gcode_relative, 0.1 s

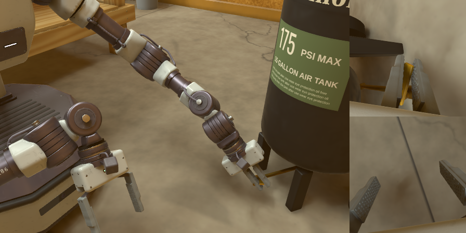R 482 -8 183, 52 -18 -84, -11 -98 15, 104. L 686 373 73, 69 8 -72, -66 -33 -68, 14. Camera 831 -305 731, -47 69 -54, 82 57 0

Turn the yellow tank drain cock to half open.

T2 G91 G1 X-2.9 Y-1.7 Z0.0 A0.0 B0.0 C-3.7 S0.0
